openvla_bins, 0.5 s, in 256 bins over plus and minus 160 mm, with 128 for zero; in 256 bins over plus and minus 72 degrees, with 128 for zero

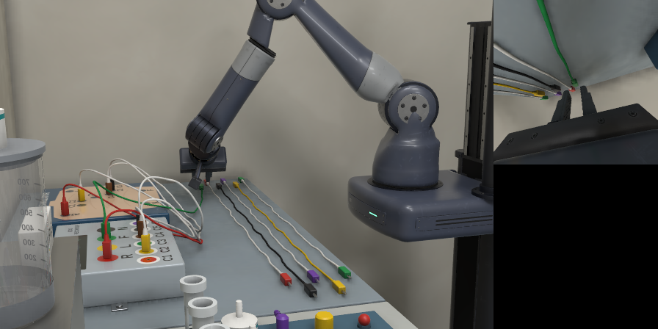R -116 32 1557, -10 45 89, -99 4 -13, 21. Base. Camera 1237, -2 -98 -20

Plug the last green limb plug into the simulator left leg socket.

126 143 153 128 129 128 48 128 128 128
